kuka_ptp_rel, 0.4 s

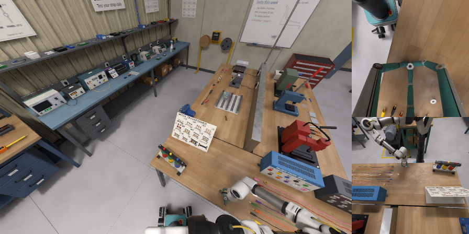R joints 63 100 -102 126 -113 57 -106, 213 -405 11, 0 0 -100, 76 -65 1, 17, tips 0 -15 199, 13 7 199, -13 8 199. Torso joints 492. Base. Camera 53 -13 1137, 69 -1 -73, -2 -100 -1

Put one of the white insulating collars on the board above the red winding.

PTP_REL {A1 1.37, A2 0.14, A3 2.88, A4 2.33, A5 1.91, A6 4.09, A7 0.91}
GRIP(2.0)
SET_middle({middle_x 0.5, middle_y -1.1, middle_z -0.7})
